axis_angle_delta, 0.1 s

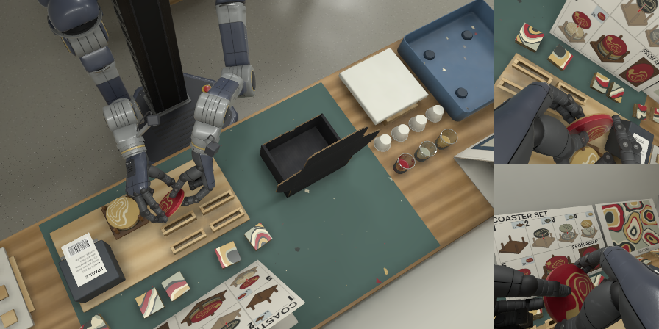R 551 -224 176, 67 34 -66, 66 -67 33, 83, tips 15 -1 125, 23 98 126, 6 97 125, -10 40 59, -21 40 53. L 555 -198 184, 4 -91 -42, -66 -33 67, 9, tips 15 -35 124, 24 -59 125, 6 -59 125, -10 -43 56, -22 -42 51. Base. Camera 888 -237 1211, -29 21 -93, 51 86 3

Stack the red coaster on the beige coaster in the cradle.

right position: 0.0 -0.7 -0.8; gripper: 6.8; thumb: 0.1 2.7 0.0; index: -0.1 -1.1 0.2; middle: 0.0 -1.5 -0.1; ring: 0.0 0.1 -0.2; little: 0.0 0.1 -0.1
left position: 0.0 0.4 -0.4; gripper: 2.6; thumb: 0.0 1.2 0.0; index: 0.0 -1.2 0.0; middle: 0.0 -1.2 0.0; ring: 0.0 0.0 0.3; little: 0.1 0.2 0.2
